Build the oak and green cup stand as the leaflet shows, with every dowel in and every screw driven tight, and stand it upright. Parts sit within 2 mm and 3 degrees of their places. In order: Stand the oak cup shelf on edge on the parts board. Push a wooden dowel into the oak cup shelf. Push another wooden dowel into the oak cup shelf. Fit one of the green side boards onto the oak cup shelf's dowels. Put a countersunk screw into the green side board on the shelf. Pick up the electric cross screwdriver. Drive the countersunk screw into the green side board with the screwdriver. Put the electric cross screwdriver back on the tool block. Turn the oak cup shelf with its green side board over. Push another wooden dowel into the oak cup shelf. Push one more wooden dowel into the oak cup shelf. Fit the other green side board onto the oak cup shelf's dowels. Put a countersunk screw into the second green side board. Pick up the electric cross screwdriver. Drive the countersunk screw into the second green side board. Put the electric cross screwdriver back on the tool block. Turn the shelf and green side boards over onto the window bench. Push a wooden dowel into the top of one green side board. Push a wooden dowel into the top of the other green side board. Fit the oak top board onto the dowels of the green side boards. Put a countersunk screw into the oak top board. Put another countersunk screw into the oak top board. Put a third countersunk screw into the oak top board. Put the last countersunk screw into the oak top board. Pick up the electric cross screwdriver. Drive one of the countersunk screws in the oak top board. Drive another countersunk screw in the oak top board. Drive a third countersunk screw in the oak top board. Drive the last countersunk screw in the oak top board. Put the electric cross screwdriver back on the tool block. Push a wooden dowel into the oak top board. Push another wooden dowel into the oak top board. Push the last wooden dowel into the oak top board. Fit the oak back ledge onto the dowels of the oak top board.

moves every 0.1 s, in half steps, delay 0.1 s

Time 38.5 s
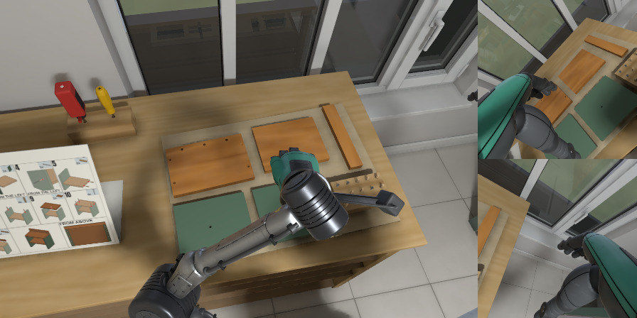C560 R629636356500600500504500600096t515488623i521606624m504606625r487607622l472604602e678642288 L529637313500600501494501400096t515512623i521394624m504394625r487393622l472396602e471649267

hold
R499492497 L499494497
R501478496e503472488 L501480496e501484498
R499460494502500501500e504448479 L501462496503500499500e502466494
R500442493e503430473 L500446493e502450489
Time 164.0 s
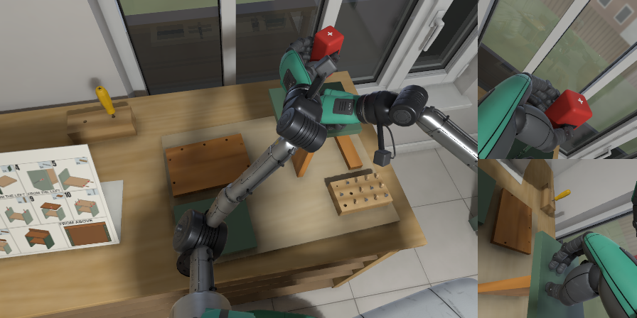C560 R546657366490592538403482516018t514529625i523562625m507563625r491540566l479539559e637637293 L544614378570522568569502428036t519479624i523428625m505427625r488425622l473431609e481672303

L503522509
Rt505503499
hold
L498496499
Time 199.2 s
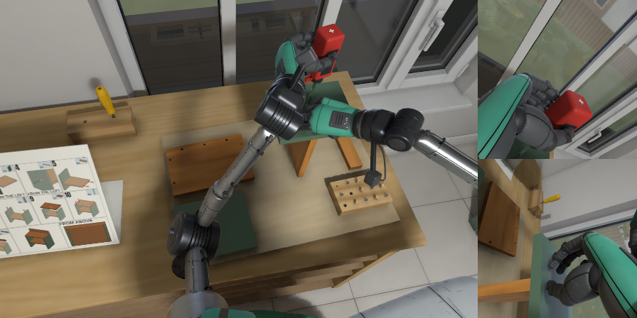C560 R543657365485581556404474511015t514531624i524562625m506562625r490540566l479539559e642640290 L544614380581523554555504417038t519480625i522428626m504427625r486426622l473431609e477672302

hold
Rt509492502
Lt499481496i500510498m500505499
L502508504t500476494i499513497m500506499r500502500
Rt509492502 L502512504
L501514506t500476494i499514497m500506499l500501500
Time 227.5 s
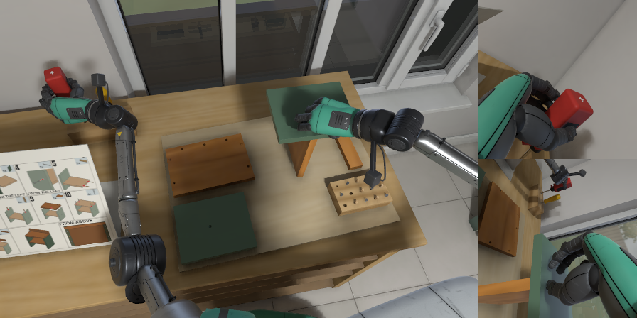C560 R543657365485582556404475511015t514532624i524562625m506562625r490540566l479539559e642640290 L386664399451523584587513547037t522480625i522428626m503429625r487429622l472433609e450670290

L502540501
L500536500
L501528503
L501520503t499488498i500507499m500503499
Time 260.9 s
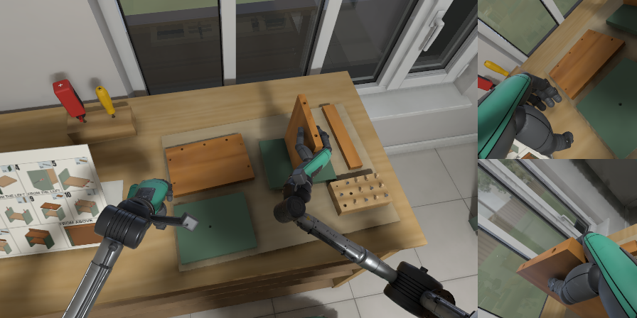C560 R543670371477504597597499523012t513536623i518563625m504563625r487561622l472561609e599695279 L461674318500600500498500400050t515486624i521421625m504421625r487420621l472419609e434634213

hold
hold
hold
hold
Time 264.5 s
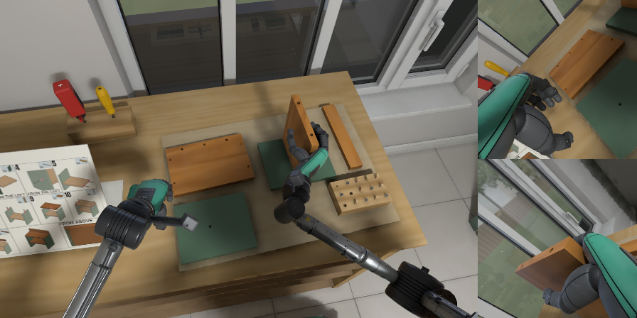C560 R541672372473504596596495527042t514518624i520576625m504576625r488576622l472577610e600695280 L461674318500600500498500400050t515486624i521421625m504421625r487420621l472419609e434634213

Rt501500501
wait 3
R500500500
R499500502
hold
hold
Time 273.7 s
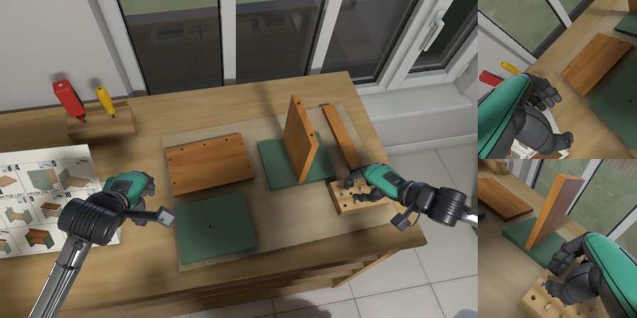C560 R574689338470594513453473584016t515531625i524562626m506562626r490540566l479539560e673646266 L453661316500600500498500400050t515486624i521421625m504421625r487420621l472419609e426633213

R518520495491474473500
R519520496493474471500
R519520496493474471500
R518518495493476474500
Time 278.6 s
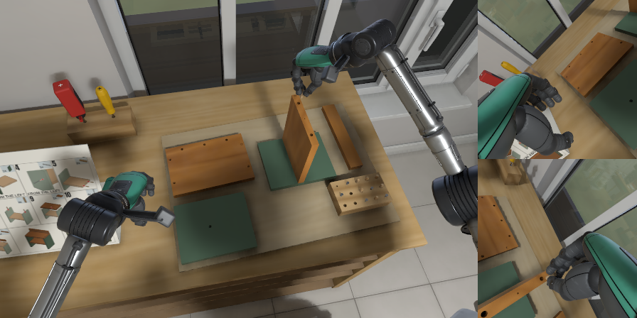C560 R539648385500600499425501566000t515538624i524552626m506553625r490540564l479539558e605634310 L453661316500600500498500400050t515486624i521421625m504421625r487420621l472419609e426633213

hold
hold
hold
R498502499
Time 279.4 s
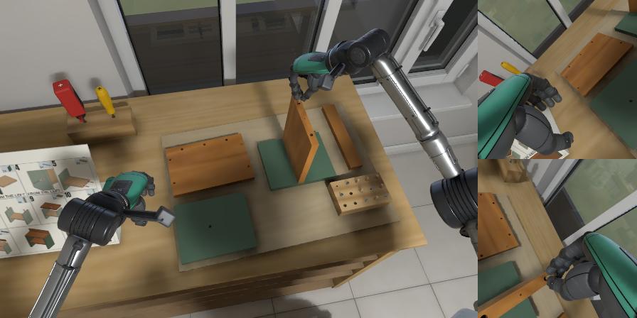C560 R538653385500600500425500567000t515538624i524552626m506553625r490540564l479539558e606637310 L453661316500600500498500400050t515486624i521421625m504421625r487420621l472419609e426633213

R498508499
R500508500
R500508500t500501500i500499500
Ri500499500
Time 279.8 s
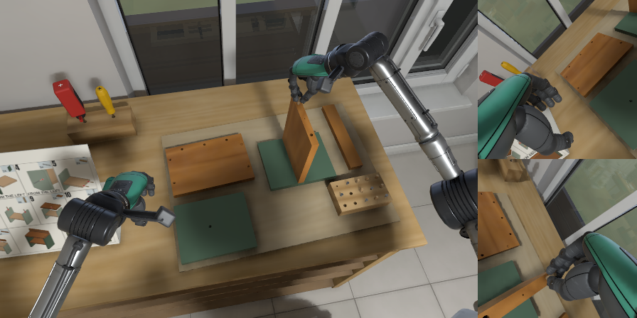C560 R538654385500600500425500567000t515538624i524552626m506553625r490540564l479539558e606638310 L453661316500600500498500400050t515486624i521421625m504421625r487420621l472419609e426633213

Rt500499500i500501500m500501500
Rt500499500i500502500m500502500
Rt500498500i500503500m500503500
Rt500497500i500503500m500503500
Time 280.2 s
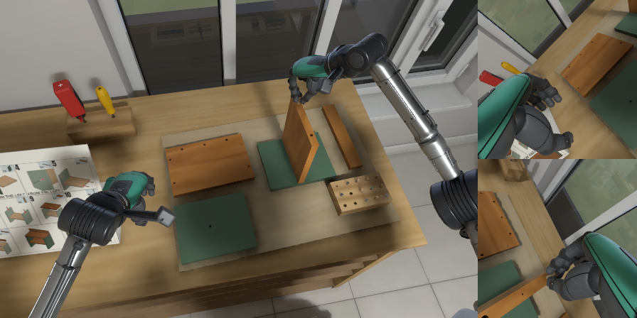C560 R538655385500600500425500567001t515537624i524553626m506554625r490540564l479539558e606639310 L453661316500600500498500400050t515486624i521421625m504421625r487420621l472419609e426633213

Rt500494500i500507500m500507500
Ri500508500m500507500r500500501l500500501
Rt500497500m500505500
hold
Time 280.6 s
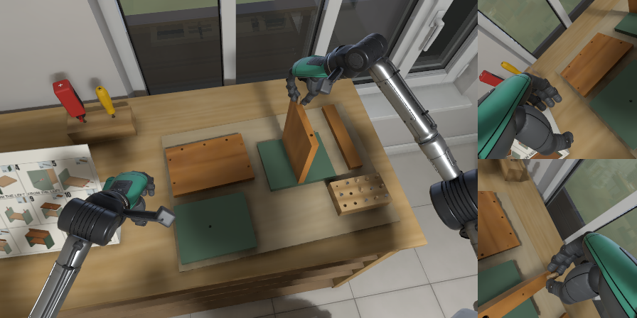C560 R538655385500600500425500567013t515532624i524559626m506561625r490540564l479539558e606639310 L453661316500600500498500400050t515486624i521421625m504421625r487420621l472419609e426633213

R500496500r500500501
R500480500
R499462502
R488466511
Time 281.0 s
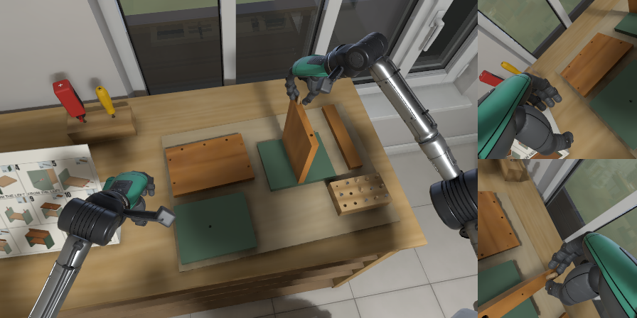C560 R538654385500600500425500567016t515531624i524562626m506562625r490540566l478539559e606638310 L453661316500600500498500400050t515486624i521421625m504421625r487420621l472419609e426633213

R481486521
R485506516
R493516507
R500522500
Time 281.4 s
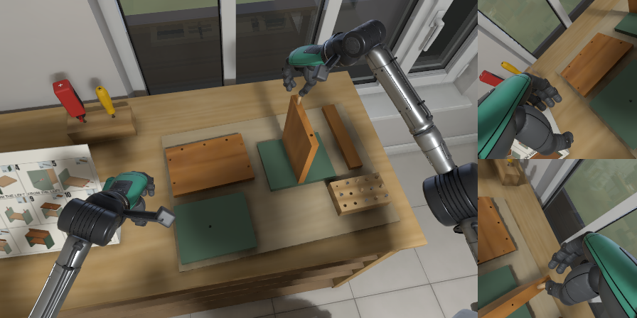C560 R535650388500600500425500566016t515531624i524562626m506563625r490540566l478539559e600633310 L453661316500600500498500400050t515486624i521421625m504421625r487420621l472419609e426633213

R503522499
R502526501t500501500e512510500
R501528503
R501508503
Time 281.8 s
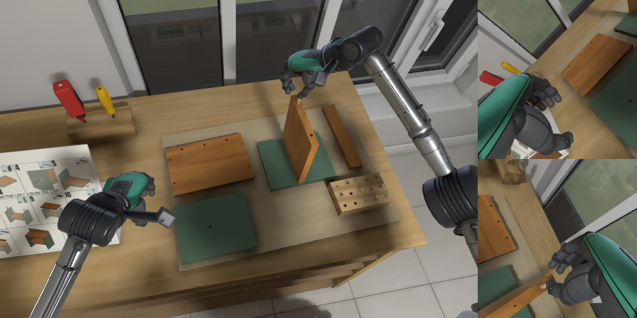C560 R535653388500600501425499566015t514532624i524562626m506563625r490540566l478539559e601635310 L454661315500600500498500400050t515486624i521421625m504421625r487420621l472419609e426633213

R502486504
R510464499t501498501
R523454487
R549484465
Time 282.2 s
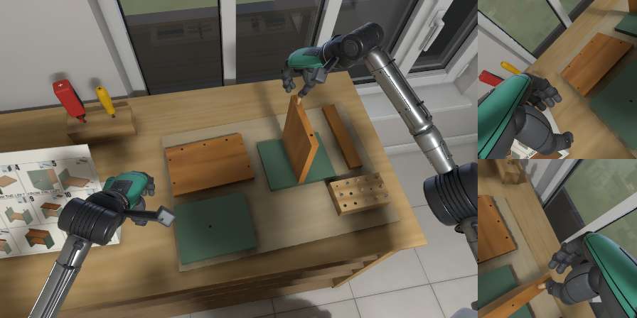C560 R536650388500600500425500567016t515532624i524562626m506563625r490540566l478539559e601632310 L453662316500600500498500400050t515486624i521421625m504421625r487420621l472419609e426633213

R572522449
R581550446
R578558446
R572564449
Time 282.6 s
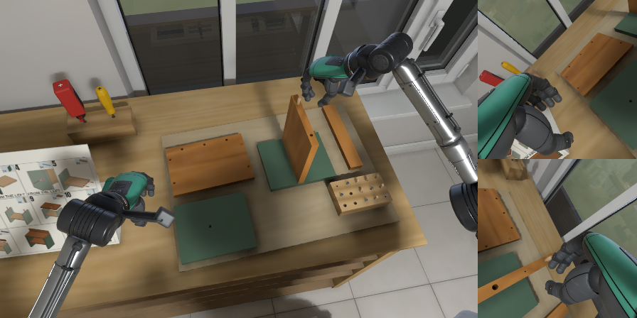C560 R549652379500600501425499567016t515531625i524562626m506563625r490540566l478539559e619642309 L453661316500600500498500400050t515486624i521421625m504421625r487420621l472419609e426633212

R567568448
R567570448e588538453
R569572450e587528447
R571572451
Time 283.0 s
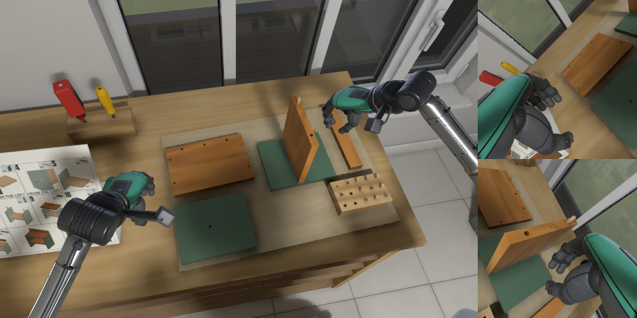C560 R563666369500600501426499567016t515531625i524562626m506563625r490540566l478539559e638652301 L453661316500600500498500400050t515486624i521421625m504421625r487420621l472419609e426632212

R569572450
R566570450
R564572453
R549580462
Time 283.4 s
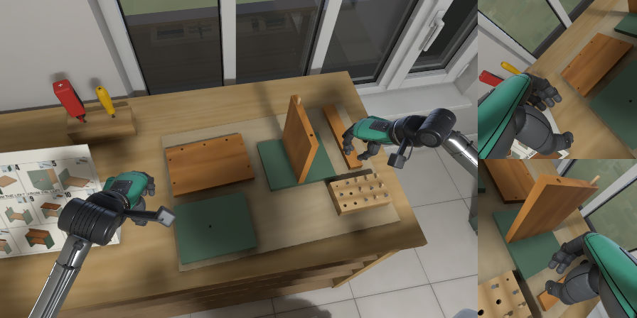C560 R578681359500600501426499567016t515531625i524562626m506563625r490540566l478539559e656656288 L453661316500600500498500400050t515486624i521421625m504421625r487420621l472419609e426632212

R530584472
R514558485
R505522496
hold
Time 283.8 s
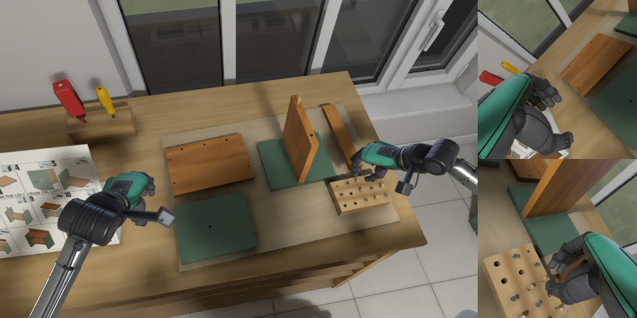C560 R585696353500600500425499567016t515531625i524562626m506563625r490540566l478539559e664656278 L453661316500600500498500400050t515486624i521421625m504421625r487420621l472419609e426632212

hold
R500516500
R500532500
R498536499
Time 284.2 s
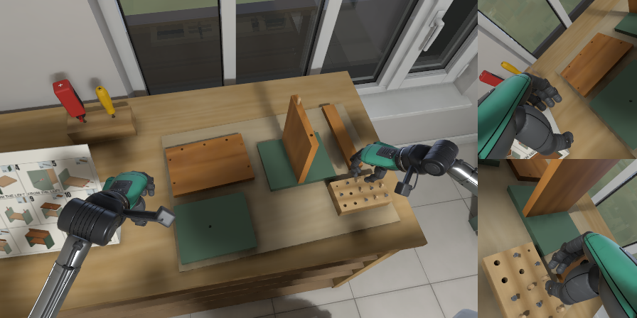C560 R585697353500600500425500567016t515531625i524562626m506563625r490540566l478539559e664656278 L453661316500600500498500400050t515486624i521421625m504421625r487420621l472419609e426632213

R498530499
R500516500
hold
hold
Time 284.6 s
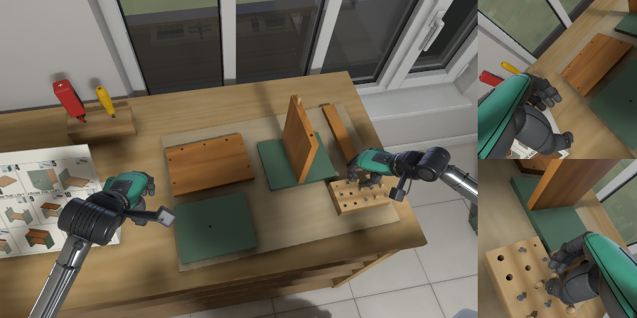C560 R585704353500600500425500567016t515531625i524562626m506563625r490540566l478539559e663658278 L453661316500600500498500400050t515486624i521421625m504421625r487420621l472419609e426632213

Rt500504500i500496500m500497500
Rt500507500i500493500m500495500
Rm500495500
Rt500506499i500493499m500495500
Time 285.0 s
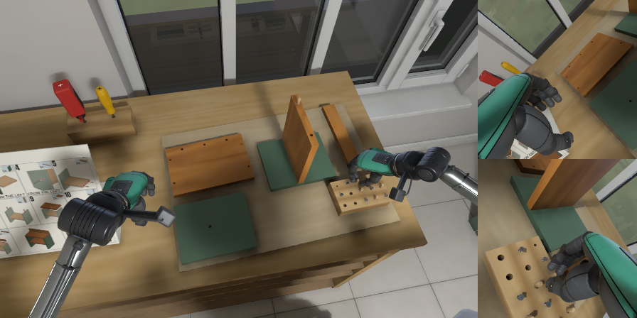C560 R585704353500600500425500567008t515535625i524558626m506559625r490540566l478539559e663658278 L453661316500600500498500400050t515486624i521421625m504421625r487420621l472419609e426632213

Rt500506499i500494499m500495500
Rt500505500m500495500
Rt500501500i499500500m500499500
Rm500500499r500500499
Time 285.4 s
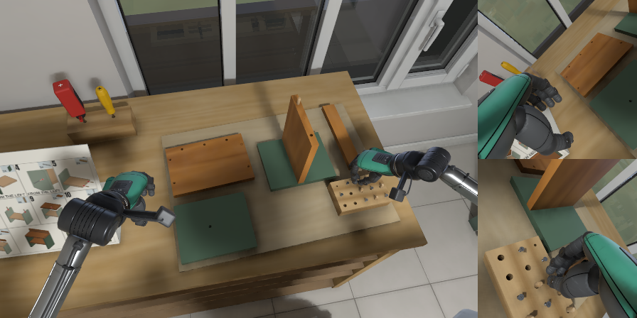C560 R585704353500600500425500567000t515539625i524552625m507555626r490540566l478539559e663658278 L453661316500600500498500400050t515486624i521421625m504421625r487420621l472419609e426632213

Ri500501500l501500499
R500490500t500501499
R500480500r500500499
R500474500
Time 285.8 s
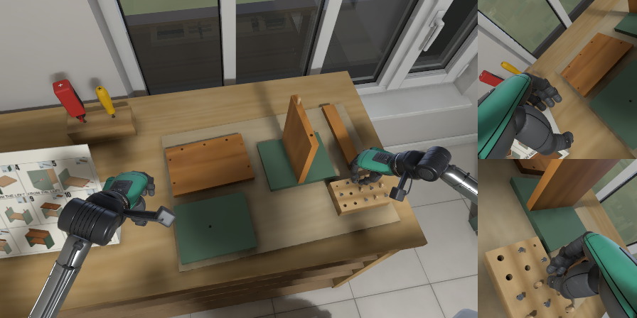C560 R585702353500600500426500567001t515539624i524553625m507556625r490540565l479539559e663658278 L453661316500600500498500400050t515486624i521421625m504421625r487420621l472419609e426632213

R498472499
R497456501
R492438502
R475422505
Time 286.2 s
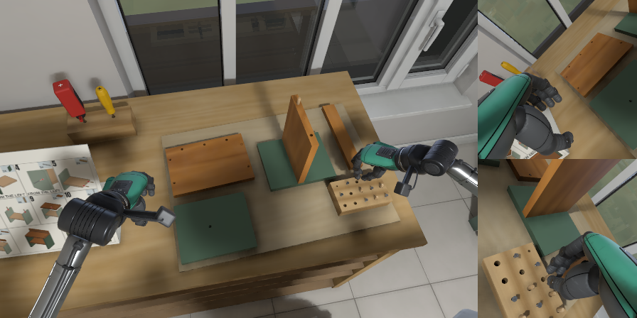C560 R585695353500600500426500567001t515539624i524553625m507556625r490540564l479539558e663657279 L453661316500600500498500400050t515486624i521421625m504421625r487420621l472419609e426632213

R458414509
R447410511e456492552
R444408513e448486557
R439408513e442484560
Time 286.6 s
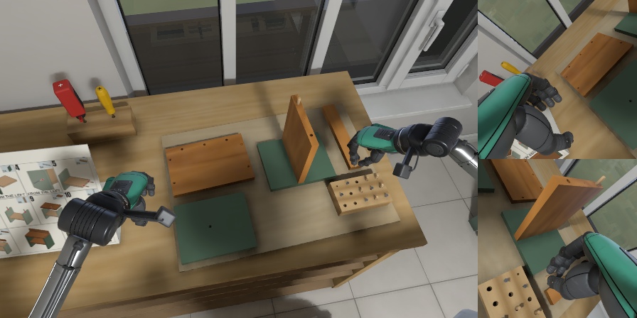C560 R576677355500600500425500567001t515539624i524553625m507556625r490540564l479539558e657655286 L453661316500600500498500400050t515486624i521421625m504421625r487420621l472419609e426632213

R437410512e436480558
R432416513e429474557
R428420515
R422430516
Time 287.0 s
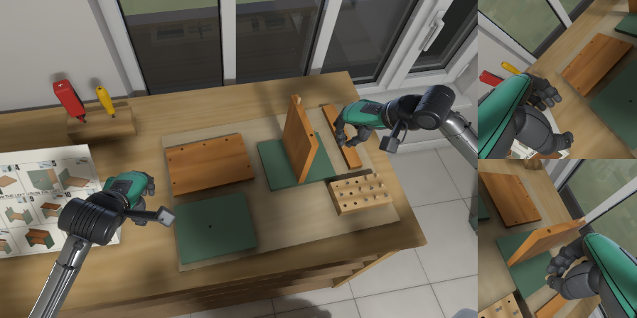C560 R562658357500600500425500567001t515539624i524553625m507556625r490540564l479539558e644651298 L453661316500600500498500400050t515486624i521421625m504421625r487420621l472419609e426633213

R418436516
R428454515
R446478510
R471510505
